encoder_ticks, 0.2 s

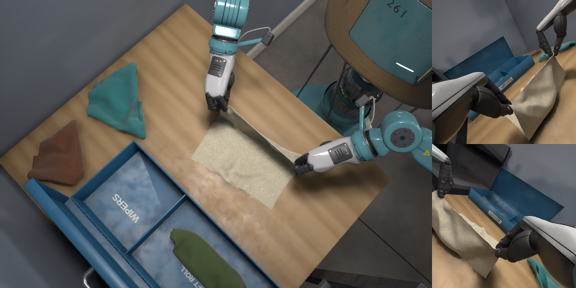R joints 16 44 -23 121 40 -60 26, 456 -199 969, 9 25 -97, 95 28 16, 0, tips 14 38 125, 21 49 125, 5 47 126. L joints 48 35 -76 122 6 -64 74, 433 24 967, 20 -29 -94, -92 28 -28, 0, tips 14 -36 126, 18 -48 125, 4 -48 126. Torso joints 388. Base. Camera 716 22 1773, -21 -20 -96, -70 72 1
2231,2549,1789,3419,2508,1362,2341,0,14,38,125,21,49,125,5,47,126,2595,2451,1180,3439,2114,1325,2895,0,14,-36,126,18,-48,125,4,-48,126,388,0,0,2048

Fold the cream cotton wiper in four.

2273,2539,1769,3366,2545,1364,2300,0,17,57,118,20,37,121,5,42,123,2577,2445,1182,3408,2070,1360,2905,0,17,-59,118,19,-36,119,4,-43,123,388,0,0,2048
